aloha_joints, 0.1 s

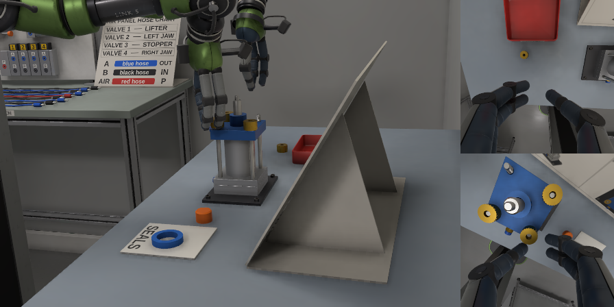R joints -14 14 83 39 -109 77, 498 -52 154, 0 0 -100, 58 -82 0, 25, tips 0 -23 146, 12 20 147, -12 20 147. L joints 6 9 93 37 -106 89, 516 211 174, 1 7 -100, -8 -99 -7, 24, tips 0 21 146, 12 -20 147, -12 -20 146. Torso joints 839. Base. Camera 836 -1017 387, -29 92 -28, 96 28 -5
[0.100, 0.163, 1.622, 0.644, -1.847, 1.548, 0.19, 0.000, 0.021, 0.146, 0.012, -0.020, 0.147, -0.012, -0.020, 0.146, -0.236, 0.238, 1.447, 0.685, -1.898, 1.347, 0.20, 0.000, -0.023, 0.146, 0.012, 0.020, 0.147, -0.012, 0.020, 0.147, 0.839, 0.000, 0.000, 0.000]

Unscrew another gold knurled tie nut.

[0.101, 0.164, 1.620, 0.644, -1.847, 1.547, 0.19, 0.000, 0.021, 0.145, 0.012, -0.020, 0.147, -0.012, -0.020, 0.146, -0.287, 0.254, 1.425, 0.688, -1.864, 1.385, 0.18, 0.000, -0.020, 0.145, 0.012, 0.020, 0.147, -0.012, 0.020, 0.146, 0.839, 0.000, 0.000, 0.000]
